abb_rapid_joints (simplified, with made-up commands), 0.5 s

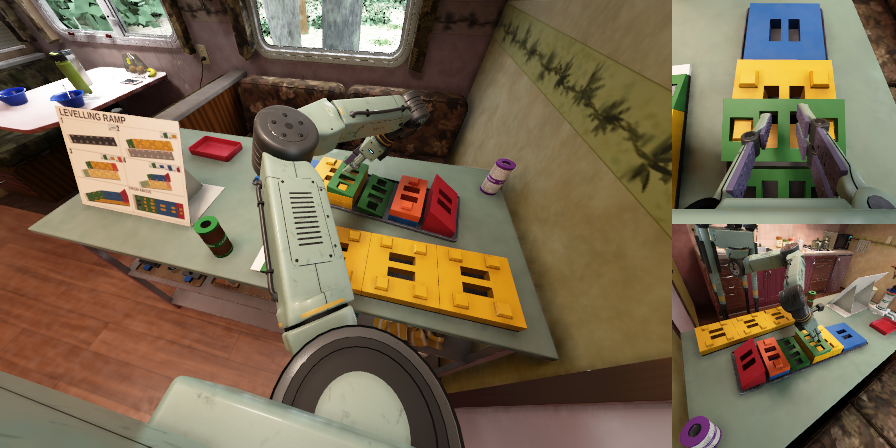R joints -36 109 104 80 -81 -100 59, 839 123 104, 8 60 -80, 99 -13 0, 32. Torso joints 619. Base. Head 14 50. Camera 231 19 544, 62 15 -77, 24 -97 0
MoveAbsJ [-36.4,109.4,104.3,79.8,-80.7,-99.9,58.8], v10, fine, tool0;
g_MoveTo 31.7;
Set_torso [619.1];
Set_base [0.0,0.0,0.0];
Set_head [13.9,50.0];

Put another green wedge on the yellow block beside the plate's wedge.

MoveAbsJ [-36.3,108.5,105.9,80.4,-80.2,-98.5,57.6], v40, fine, tool0;
Set_torso [618.2];
Set_base [0.0,0.2,0.0];
